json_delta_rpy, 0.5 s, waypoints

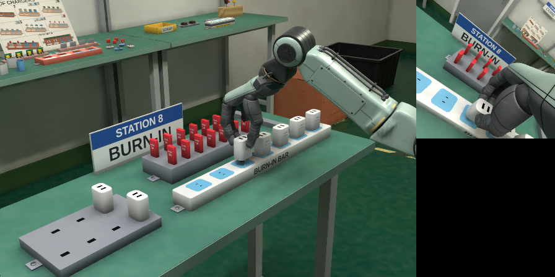R 514 -38 96, 0 0 -100, 94 -34 0, 24, tips 20 35 148, 31 77 150, 9 78 149, -13 52 67. Camera 119 976 540, 40 -84 -38, -91 -42 -3

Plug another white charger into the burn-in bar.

{"arm": {"position": {"x": 0.0, "y": 0.6, "z": -13.4}, "grip": 0.08, "thumb": {"thumb_x": 3.1, "thumb_y": 29.3, "thumb_z": -10.7}, "index": {"index_x": -2.4, "index_y": -16.7, "index_z": -5.2}, "middle": {"middle_x": -1.7, "middle_y": -13.9, "middle_z": -5.3}, "ring": {"ring_x": 0.0, "ring_y": 0.0, "ring_z": -0.1}}}
